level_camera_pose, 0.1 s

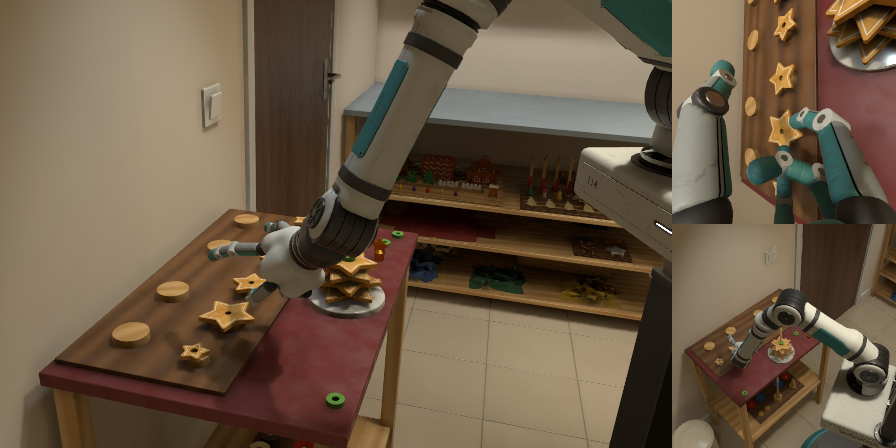R -91 467 884, -44 66 61, 1 68 -73, 76, tips 0 -93 146, 23 -7 147, -12 -17 93, -14 20 147, -86 -28 147. Base. Camera 566, 1 38 92, 100 -4 0
R477617471456566561501568427076t500500500i500500500m500500500r500500500l500500500 B500500500

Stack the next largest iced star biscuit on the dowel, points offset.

R470621469452559565487569428077i501500500r500500501
